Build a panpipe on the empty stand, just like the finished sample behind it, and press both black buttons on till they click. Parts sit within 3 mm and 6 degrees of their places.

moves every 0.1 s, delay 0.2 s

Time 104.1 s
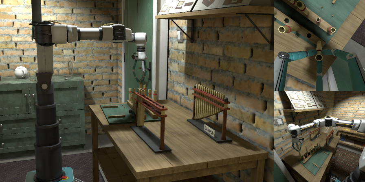C512 R507596765500600500468500595016t500485700i511507700m487507700e470516680

Rt500511496
hold
hold
R498492500
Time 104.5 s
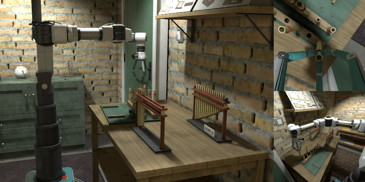C512 R507596765500600500468500595013t500487698i510506699m489507699e471516680

R498481500e499484500
R498467499500500499500
R497457495500500498500
R489450487501500494500
R482445478502500490500
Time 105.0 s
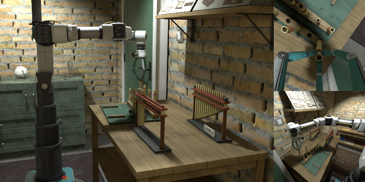C512 R507591765500600500468500595013t500487698i510506699m489507699e471512680

R480441471502500489500e507459454
R484439469502500492500e502457457
R492441468e499462463
R498447465500500500500
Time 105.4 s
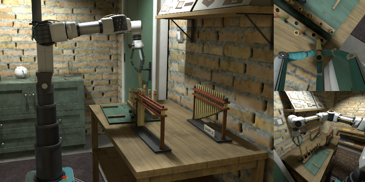C512 R504577761508600502468501595013t500487698i510506699m489507699e473502668

R502458456499500502500
R505469445499500503500
R506479437499500504500
R507485432498500504500e498495443
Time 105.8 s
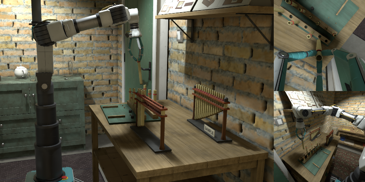C512 R503558749513599503468501595013t500487698i510506699m489507699e473491656

R507488430498500504500e495495442
R507490430498500504500e493498443
R507490430498500504500e490499443
R507490430498500504500e488501445
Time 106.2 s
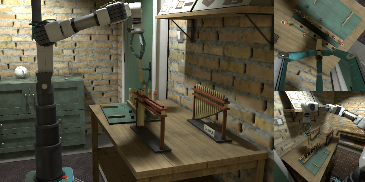C512 R505551729509600503468500595013t500487698i510506699m489507699e473489637

R507490430498500504500e486501448
R507490430498500505500e484503449
R506490430e482504450
R505490430499500503500e480504451
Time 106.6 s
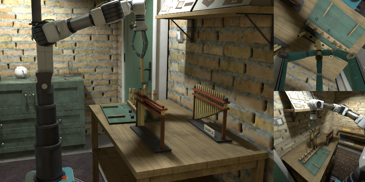C512 R507547703504600501468500595013t500487698i510506699m489507699e469490618

R503490429e478505452
R501490429e475505452
R500491429
R500491429
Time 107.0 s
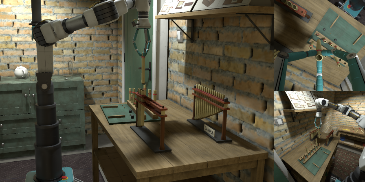C512 R509543679501600501468499595013t500487698i510506699m489507699e463491602

R500490429
R501490429
R501490429e472507466
R500492430
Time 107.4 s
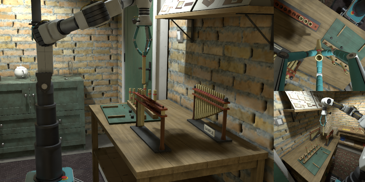C512 R510540656500600501468499595013t500487698i510506699m489507699e454494587

R500496434
R500502440t500509497i486491494m516492493
R500514451
R499524462
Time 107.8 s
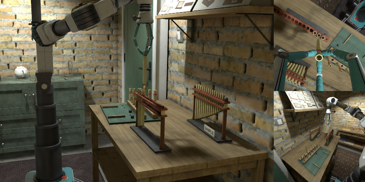C512 R510537633500600501468499595013t500487698i510506699m489507699e444497576

R499527476
R498525488
R499517495
hold
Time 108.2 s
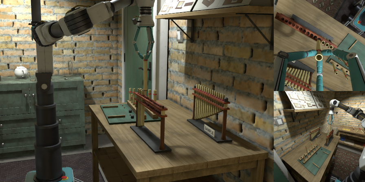C512 R510543619500600501468499595013t500486698i510505699m489507699e438502570

hold
hold
R498500501
Rt500510497i485492494m514492494
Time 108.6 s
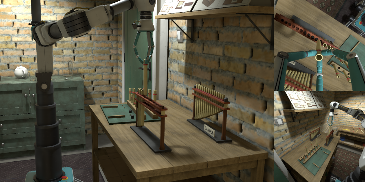C512 R510547617500600500468500595013t500486698i510505699m489507699e437504569

hold
hold
R498499502
hold
hold
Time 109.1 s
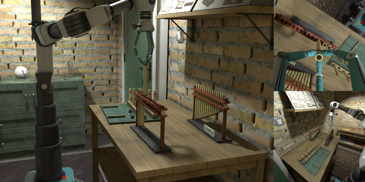C512 R510547617500600500468500595013t500486698i510506699m489507699e437504569

R498500501
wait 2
R498501502
R497502503
R497503504500500501500
R497505505
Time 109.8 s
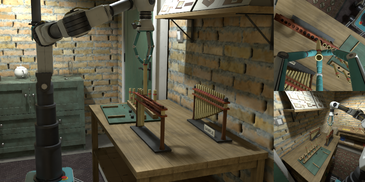C512 R510547617500600500468500595013t500486698i510506699m489506699e437504569

R497506504501500501500
R497507503
R497507502
R498507502
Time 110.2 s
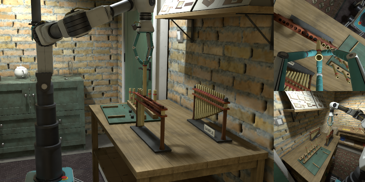C512 R510549619499600501468499595013t500486698i510506699m489506699e438504569

R499506501
hold
hold
R498500501
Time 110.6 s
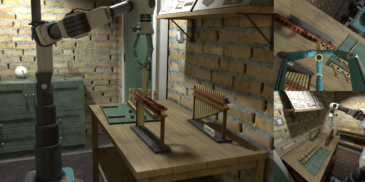C512 R510551619499600501468499595013t500486698i510506699m489506699e437505568

hold
hold
R498508501
R498517501
R498525501e495503496
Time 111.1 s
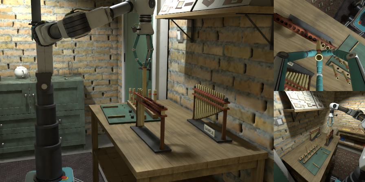C512 R509551619499600501468498595013t500486698i510506699m489506699e437505568

R499530501
R499534501
R498538501
R498545500
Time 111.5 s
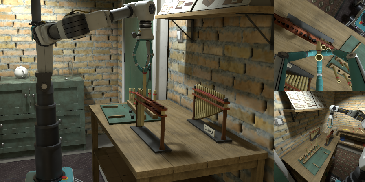C512 R509559619499600501468499595013t500486698i510506699m489506699e436506567

R498552500
R498554501
R498550501
R498540501
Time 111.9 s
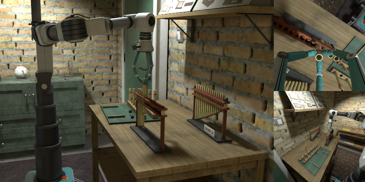C512 R509574619499600501468498595013t500486698i510506699m489506699e435510566

R498528501t500507498i488493495m511494496
R498516501t500502500i496498499m504498499
Rt500499500i501500500m499500500
Rt500499500i501501500m499501500
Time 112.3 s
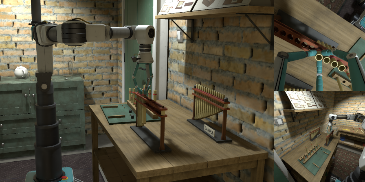C512 R509586619499600501468498595014t500486699i510506699m489506699e435514566

Rt500499500i502501500m499501500
Rt500498500i502501500m499501500
Rt500497500i502501500m498501500
Rt500498500i502501500m498501500
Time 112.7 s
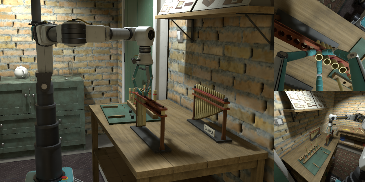C512 R509587619499600501468499595018t500484699i512507699m487508699e434514566

Ri503502500m498501500
Ri503502500m498501500
Rt500499500
hold
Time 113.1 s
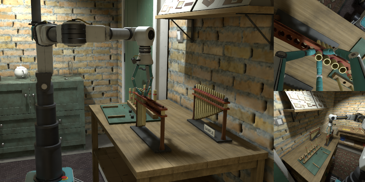C512 R509587619499600501468498595024t500482699i515509699m484509699e434514566

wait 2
R499491501
R499482502t500499500i501500500m499501500
R501471508
R503466516e511487509
